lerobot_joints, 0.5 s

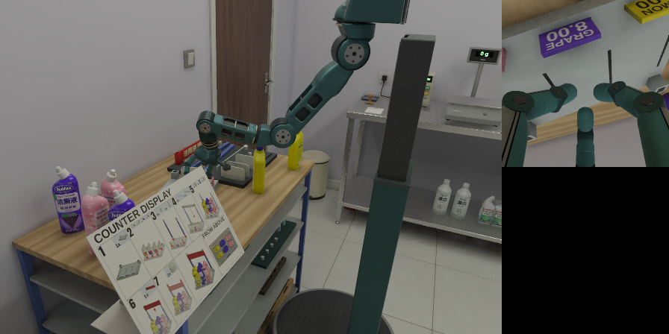R joints -24 30 74 -17 -109 -36, 566 197 92, 40 28 -87, 42 79 44, 21, tips 0 -19 152, 16 9 153, -16 9 153. Torso joints 788. Base. Camera -140 1268 718, 37 -84 -41, -91 -41 2
{"j1.pos": -23.9, "j2.pos": 30.0, "j3.pos": 74.2, "j4.pos": -17.3, "j5.pos": -108.6, "j6.pos": -36.1, "grip.pos": 14, "thumb_x.pos": 0.0, "thumb_y.pos": -19.2, "thumb_z.pos": 152.5, "index_x.pos": 16.4, "index_y.pos": 9.5, "index_z.pos": 152.8, "middle_x.pos": -16.2, "middle_y.pos": 9.4, "middle_z.pos": 152.5, "t1.pos": 787.9, "forward.pos": 0.0, "left.pos": 0.0, "turn_left.pos": 0.0}

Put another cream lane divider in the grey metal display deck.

{"j1.pos": -19.5, "j2.pos": 25.3, "j3.pos": 81.8, "j4.pos": -8.7, "j5.pos": -109.0, "j6.pos": -17.6, "grip.pos": 15, "thumb_x.pos": 0.0, "thumb_y.pos": -19.3, "thumb_z.pos": 152.9, "index_x.pos": 16.4, "index_y.pos": 9.3, "index_z.pos": 152.9, "middle_x.pos": -16.1, "middle_y.pos": 9.4, "middle_z.pos": 152.6, "t1.pos": 787.9, "forward.pos": -0.1, "left.pos": 0.0, "turn_left.pos": 0.0}
